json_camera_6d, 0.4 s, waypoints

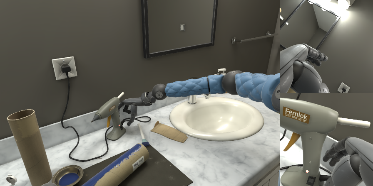R -79 124 916, -39 90 19, -80 -44 41, 55, tips 17 11 123, 27 82 124, 6 83 124, -13 40 67. L -135 65 162, 13 -35 93, 91 40 2, 96, tips 17 13 122, 29 -106 124, 6 -107 125, -18 -107 121. Camera 515, -5 -93 -37
{"right": {"position": [-0.079, 0.124, 0.916], "rotation": [-0.448, -0.010, -0.894, -0.802, -0.437, 0.407], "gripper": 0.055, "thumb": [0.017, 0.011, 0.123], "index": [0.027, 0.082, 0.124], "middle": [0.006, 0.083, 0.124], "ring": [-0.013, 0.040, 0.067]}, "left": {"position": [-0.135, 0.065, 0.162], "rotation": [0.382, -0.846, -0.372, 0.914, 0.404, 0.020], "gripper": 0.096, "thumb": [0.017, 0.013, 0.122], "index": [0.029, -0.106, 0.124], "middle": [0.006, -0.107, 0.125], "ring": [-0.018, -0.107, 0.121]}}

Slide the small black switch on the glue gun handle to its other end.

{"right": {"position": [-0.074, 0.116, 0.917], "rotation": [-0.448, -0.011, -0.894, -0.803, -0.434, 0.408], "gripper": 0.054, "thumb": [0.016, 0.011, 0.123], "index": [0.027, 0.082, 0.124], "middle": [0.006, 0.083, 0.124], "ring": [-0.013, 0.041, 0.066]}, "left": {"position": [-0.135, 0.065, 0.162], "rotation": [0.382, -0.846, -0.373, 0.914, 0.404, 0.020], "gripper": 0.096, "thumb": [0.017, 0.013, 0.122], "index": [0.029, -0.106, 0.124], "middle": [0.006, -0.107, 0.125], "ring": [-0.018, -0.107, 0.121]}}
